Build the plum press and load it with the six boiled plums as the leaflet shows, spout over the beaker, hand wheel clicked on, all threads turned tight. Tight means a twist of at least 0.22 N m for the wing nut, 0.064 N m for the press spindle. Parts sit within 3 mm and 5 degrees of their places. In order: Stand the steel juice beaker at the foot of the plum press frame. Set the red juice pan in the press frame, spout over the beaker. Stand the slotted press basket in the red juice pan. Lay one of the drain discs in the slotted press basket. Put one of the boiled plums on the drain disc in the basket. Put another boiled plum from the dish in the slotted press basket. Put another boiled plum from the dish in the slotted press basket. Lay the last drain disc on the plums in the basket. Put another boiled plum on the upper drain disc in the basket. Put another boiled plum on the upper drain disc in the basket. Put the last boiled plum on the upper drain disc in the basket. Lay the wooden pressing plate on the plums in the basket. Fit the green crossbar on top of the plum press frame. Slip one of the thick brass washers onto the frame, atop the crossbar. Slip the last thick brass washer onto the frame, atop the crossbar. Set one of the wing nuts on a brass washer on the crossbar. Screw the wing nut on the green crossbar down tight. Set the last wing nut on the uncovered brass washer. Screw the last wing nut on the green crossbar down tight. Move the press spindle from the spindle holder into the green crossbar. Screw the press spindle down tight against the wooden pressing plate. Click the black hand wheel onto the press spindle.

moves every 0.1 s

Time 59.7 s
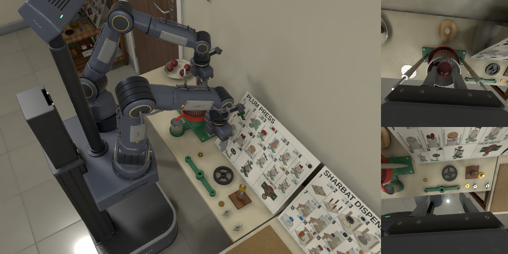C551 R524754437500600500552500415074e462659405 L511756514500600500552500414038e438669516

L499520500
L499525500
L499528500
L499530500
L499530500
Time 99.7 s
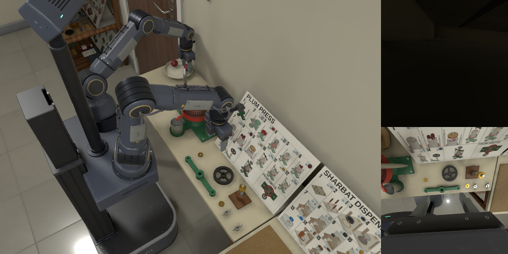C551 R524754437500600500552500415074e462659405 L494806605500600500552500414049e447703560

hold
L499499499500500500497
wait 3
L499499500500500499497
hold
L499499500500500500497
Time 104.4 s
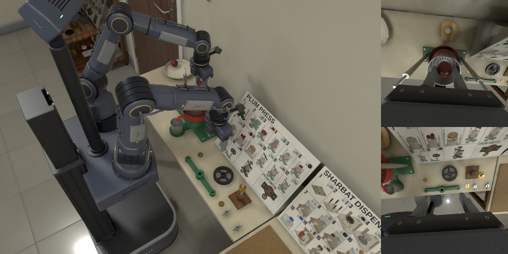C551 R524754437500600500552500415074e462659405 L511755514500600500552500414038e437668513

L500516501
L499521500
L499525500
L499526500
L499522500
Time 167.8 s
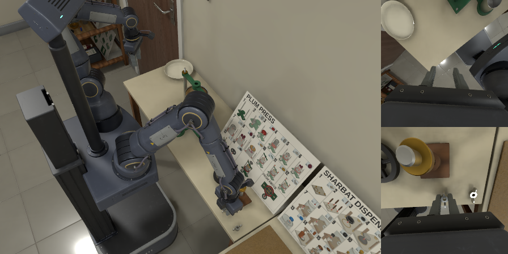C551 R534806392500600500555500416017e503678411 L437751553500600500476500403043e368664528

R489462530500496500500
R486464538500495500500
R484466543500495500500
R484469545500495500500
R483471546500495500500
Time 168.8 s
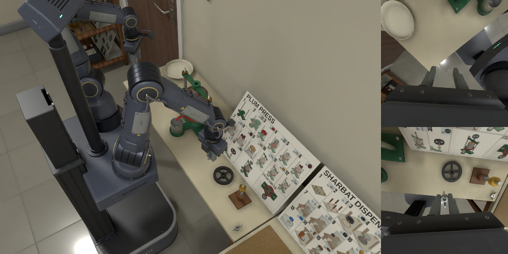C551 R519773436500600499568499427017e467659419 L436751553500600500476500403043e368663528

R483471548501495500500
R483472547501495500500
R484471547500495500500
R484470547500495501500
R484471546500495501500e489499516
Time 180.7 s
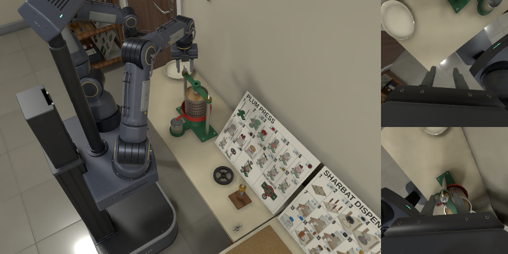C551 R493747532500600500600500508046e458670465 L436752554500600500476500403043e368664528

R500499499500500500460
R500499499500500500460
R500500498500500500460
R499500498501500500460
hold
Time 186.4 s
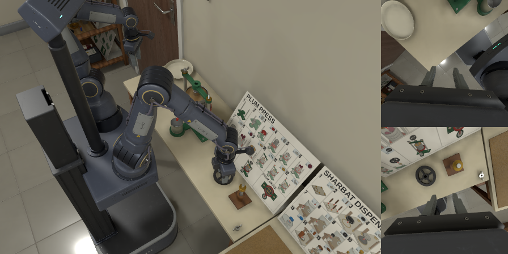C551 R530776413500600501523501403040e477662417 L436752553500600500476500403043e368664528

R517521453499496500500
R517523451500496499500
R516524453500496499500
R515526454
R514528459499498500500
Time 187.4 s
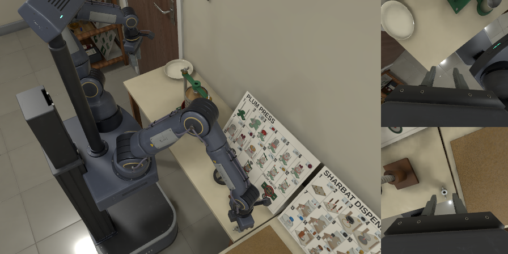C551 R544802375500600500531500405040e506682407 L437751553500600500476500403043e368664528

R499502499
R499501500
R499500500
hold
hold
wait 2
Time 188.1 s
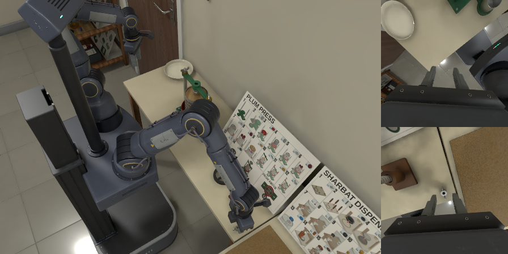C551 R544803375500600500530500405040e507683406 L437752553500600500476500403043e368664528

R499499502e502500505
Re502500505
hold
hold
hold
R499499500500494500492
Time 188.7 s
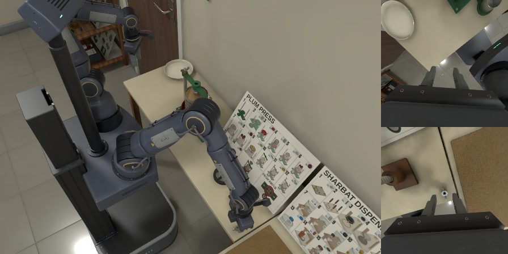C551 R544803375500600500530500405040e507683408 L437752553500600500476500403043e368663528

R499501500500488500500
R499505499500485500500
R499509499500486500500
R499514500500491500500
R499517501
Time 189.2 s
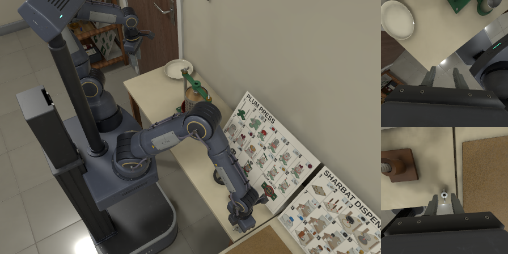C551 R544806375500600500550500413032e508685405 L437752553500600500476500403043e368663528

R499515500
R499509500
hold
hold
hold
R498500500500500500468
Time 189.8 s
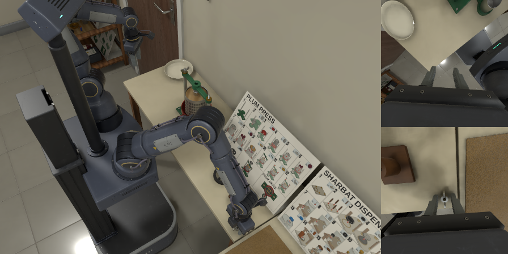C551 R544811375500600500550500413032e511688404 L437752553500600500476500403043e368663528

hold
R499499500
hold
hold
hold
R499494500
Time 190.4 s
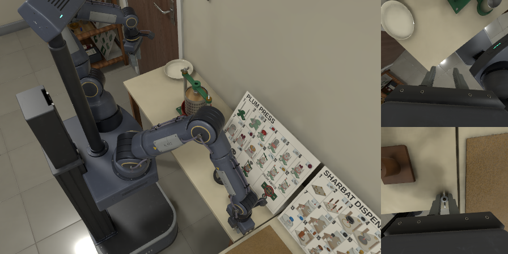C551 R544811375500600500550500413017e511688404 L437752553500600500476500403043e368663528

R499484501
R497472507500498500500
R494461516500496500500
R491458527500494500500
R489459536500494500500
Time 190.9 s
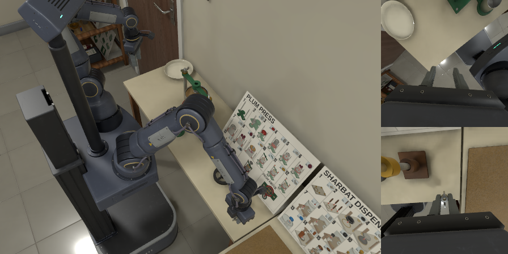C551 R543799379500600500553500415017e501677408 L437751553500600500476500403043e368663528

R487465540500494500500
R486467543500494500500
R486469544500494501500
R486470546500494501500e465482506
R486471546500494500500e467485501
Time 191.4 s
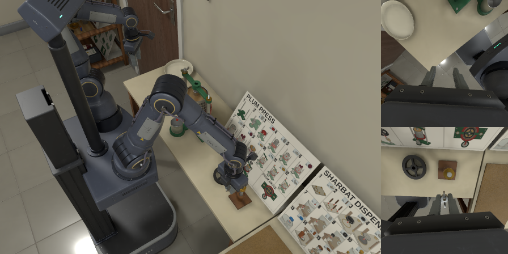C551 R536780404500600499563500422017e482664413 L436752553500600500476500403043e368663528

R486472546501494500500e469488495
R486471546501493500500
R486471547500493501500
R487472547500494501500
R488472548500494500500
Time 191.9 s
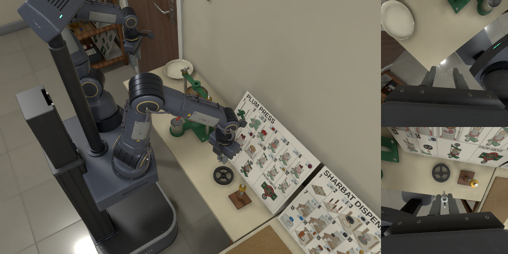C551 R529765428500600499571500430017e469660409 L436752553500600500476500403043e368663528

R488472548501494500500
R488473549501494500500
R489474548500494500500
R490474548500493500500
R491474549501493501500
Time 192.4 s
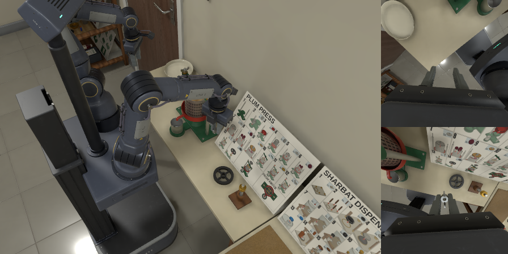C551 R524751453501600499579499438017e466659411 L436752553500600500476500403043e368663528

R492474549501494501500e499498526
R492474550500494500500
R493476549500494500500
R493477548500494500500
R494481543501495500500
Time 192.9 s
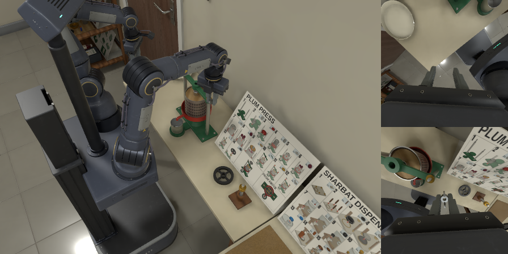C551 R520740476500600499584500446017e466659426 L436752554500600500476500403043e368663528

R494487535501495500500
R496494524
R498499514500498500500
R499501506
R499502501
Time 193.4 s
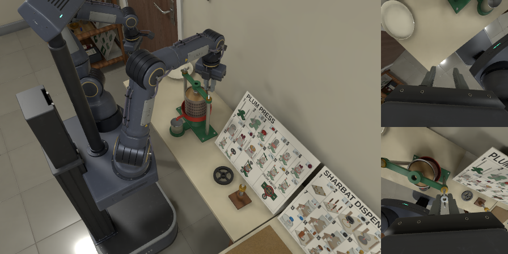C551 R519736490500600499588500452017e467660434 L436752554500600500476500403043e368664528

hold
hold
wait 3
R500500498
hold
hold
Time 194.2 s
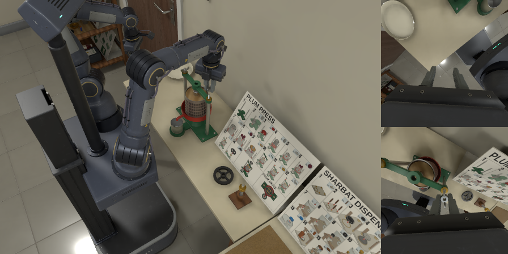C551 R519736490500600500588500452017e467660434 L436752554500600500476500403043e368663528

hold
R499501498
R498504498
R499506498
R499506499
R499507499
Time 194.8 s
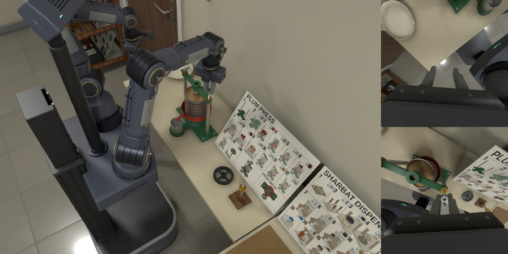C551 R519738490500600500588500452017e467660434 L436752554500600500476500403043e368663528

R499509499
R499510499
R500511499
R500511499
R499511499
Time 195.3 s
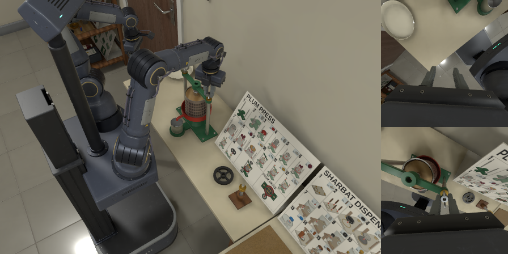C551 R519744490500600500588500452017e468660435 L436752554500600500476500403043e368663528

R499509499
R499505499500504500500
R499502498500523500500e493500507
R499500498500544500500
R499500498500556500500
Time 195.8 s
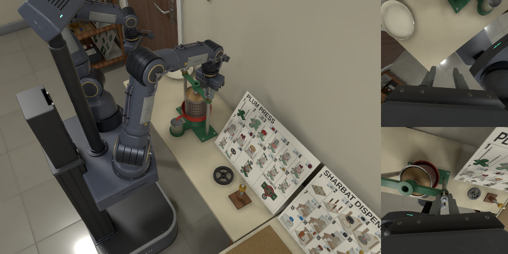C551 R518747490500600500569500427017e466661438 L436752554500600500476500403043e368664528

R499500498500557500500
R499500498500543500500
R500500498500528500500
R500500498500513500500
hold
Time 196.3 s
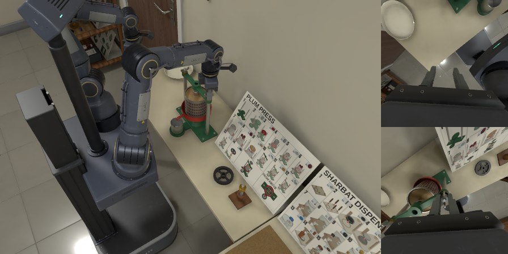C551 R518747490500600500510500400017e462661442 L436752554500600500476500403043e368664528

R500500498500501500500
hold
R500500498500500500529
hold
hold
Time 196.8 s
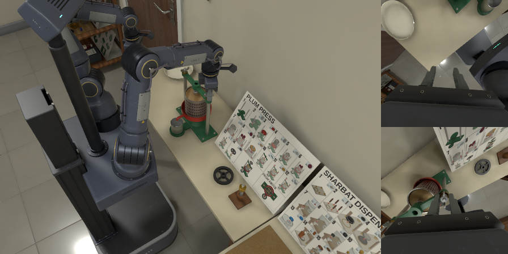C551 R519747490500600500509500400029e462661443 L436752554500600500476500403043e368664528

hold
R499499499
hold
R501498498
R510494494500497500500
R520491489500494500500e508501500
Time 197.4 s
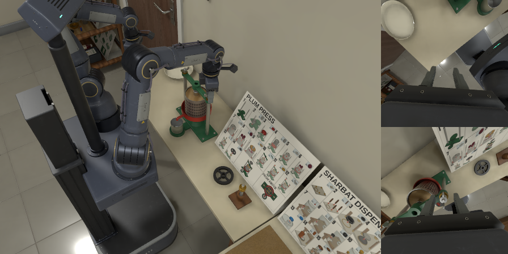C551 R520746489500600500510500401046e463661442 L436752554500600500476500403043e368664528

R519493483500492500500e507500495
R512497477500492500500
R498499477500492499500
R488499480500492499500
R480500487500492500500
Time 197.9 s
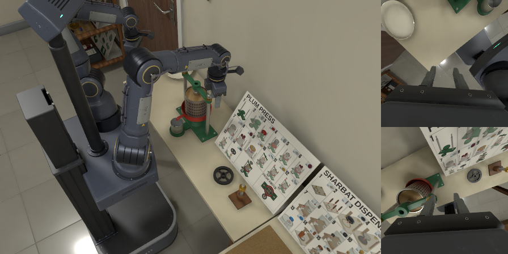C551 R524744480500600500524500403046e464659435 L436752554500600500476500403043e368664528

R478500493500492500500
R479499504500492501500
R484499515500492500500
R495500522500492500500
R504500523500492500500
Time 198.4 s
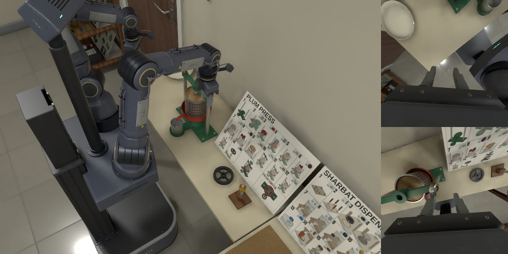C551 R516744483501600500538500407045e462659433 L436752553500600500476500403043e368664528

R514500519500492500500
R521500514501492500500
R525500504501492500500
R524499493500492500500
R516499482500493500500
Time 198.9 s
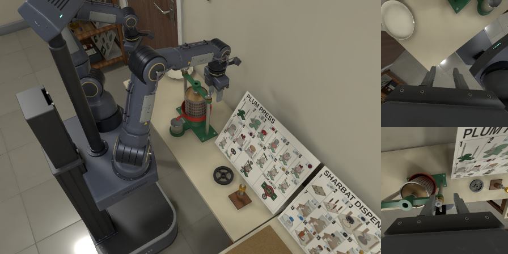C551 R526745488500600500551500414046e468662441 L436752554500600500476500403043e368664528

R507499477501493499500
R496500477500492499500
R486500482500492500500
R480500490500492500500
R477500498500492500500e489496489
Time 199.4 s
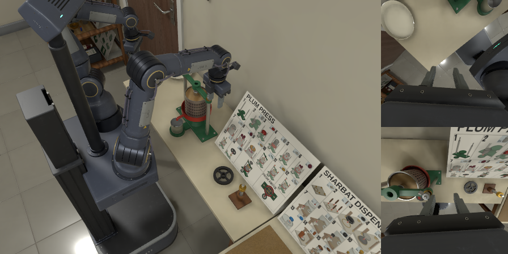C551 R525745480500600500561500421046e467659431 L436752554500600500476500403043e368664528

R479499509499492500500
R485499519499492500500
R497500523500492501500
R509500523501492501500
R519500518500492500500
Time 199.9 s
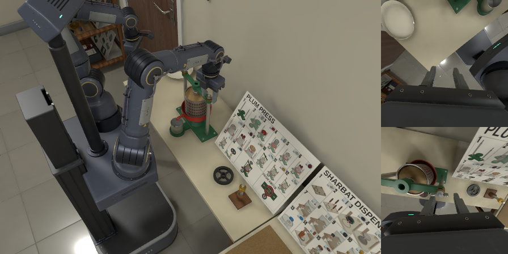C551 R519745488500600500573500431046e467660436 L436752553500600500476500403043e368664528

R523500514500492499500
R523500502500492500500
R521499489501492500500
R512499480501493499500
R500499476501493499500
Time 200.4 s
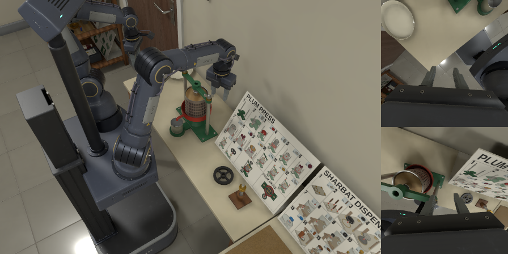C551 R529745488500600500582500442046e472663439 L436752554500600500476500403043e368664528

R490500477500492500500
R485500481500491500500
R480500492500492500500
R477499504500492500500
R482499515499492500500
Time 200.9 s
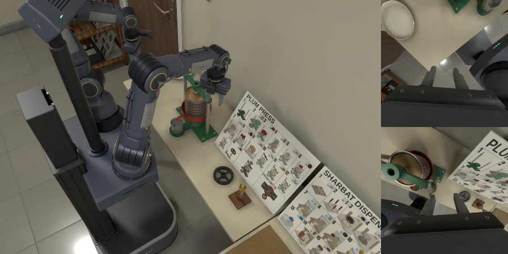C551 R522745482500600500589500454045e469660430 L436752553500600500476500403043e368664528

R491500522500492500500
R500500527500492501500
R508500525500492501500e506507525
R517500517501492500500
R522500507501492500500
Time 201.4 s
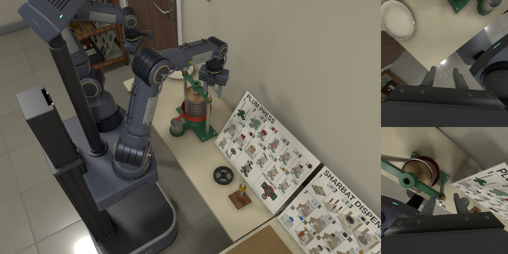C551 R523745493500600500595500468046e471662440 L436752554500600500476500403043e368664528

R522499494500493500500
R518499485500493499500
R508499478500492499500
R499500477500492500500
R489500480500492500500
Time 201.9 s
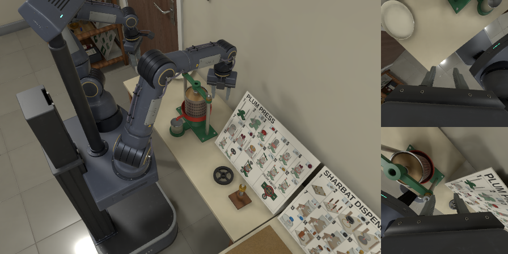C551 R530745487500600500598500481046e474663437 L436752554500600500476500403043e368664528

R482500486500492500500
R477499497500492500500
R477499508500492500500
R483499518500492500500
R493500524500492500500
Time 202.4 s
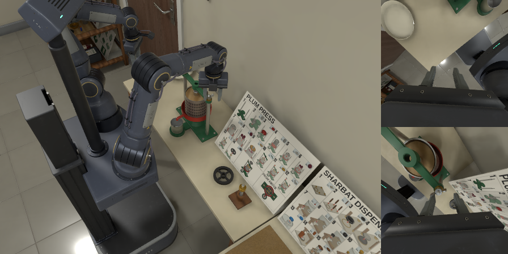C551 R522745486500600500600500493045e471661432 L436752553500600500476500403043e368664528

R503500526500492501500
R507500522500493500500
R499501505501495500500
R489503486
R487503482
